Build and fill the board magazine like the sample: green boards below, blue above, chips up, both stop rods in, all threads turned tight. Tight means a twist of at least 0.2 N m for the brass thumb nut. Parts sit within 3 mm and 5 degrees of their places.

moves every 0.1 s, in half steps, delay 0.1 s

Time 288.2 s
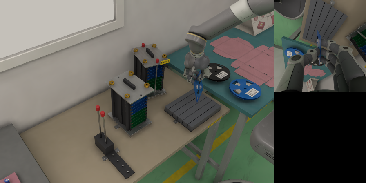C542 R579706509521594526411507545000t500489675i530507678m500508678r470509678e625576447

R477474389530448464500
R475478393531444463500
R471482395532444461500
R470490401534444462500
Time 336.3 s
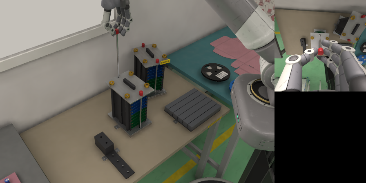C542 R480642511502600500577499564013t500482676i530512677m500518679r470513677e544555439

R498504499
R498508499t500505498
R499508497m500492497
R501506498
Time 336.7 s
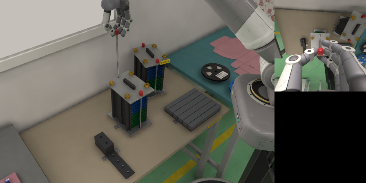C542 R480643511502600500577499564013t500482676i530512677m500518679r470513677e544556439

R501506498
R500508500
hold
Rt500505498m500491497
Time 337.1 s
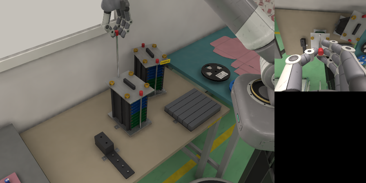C542 R480644511502600500577499564013t500482676i530512677m500518678r470513677e544556439

Rt500506498r500499499
Rt500507498i500499500
Rm500490497
R500502500
R500500500
R502496501
R502492501t500506498m500491498
R500492500
